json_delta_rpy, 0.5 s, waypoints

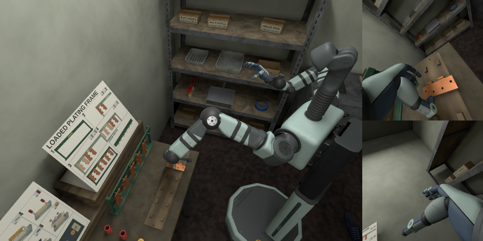R 480 -177 335, 38 91 17, 83 -41 37, 81, tips 13 -10 103, 18 89 104, 3 90 105, -11 90 102. L 458 429 60, -7 2 -100, -77 63 7, 36, tips 12 -6 94, 13 -73 94, 5 -36 62, -8 -34 55. Base. Camera -71 869 1103, 50 -47 -73, -68 -73 -1

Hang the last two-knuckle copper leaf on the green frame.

{"right": {"position": {"x": -0.6, "y": -0.2, "z": 0.4}, "rotation": {"roll": 0.0, "pitch": -0.1, "yaw": 0.0}}, "left": {"position": {"x": -5.8, "y": -2.9, "z": -28.1}, "rotation": {"roll": -1.8, "pitch": -4.0, "yaw": -20.7}, "thumb": {"thumb_x": 0.1, "thumb_y": 0.6, "thumb_z": -0.1}, "index": {"index_x": -0.1, "index_y": -0.1, "index_z": 0.0}, "middle": {"middle_x": 0.0, "middle_y": 0.0, "middle_z": 0.1}, "ring": {"ring_x": 0.0, "ring_y": 0.0, "ring_z": 0.1}}, "base": {"forward": 0.0, "left": 0.2, "turn_left": 0.0}}
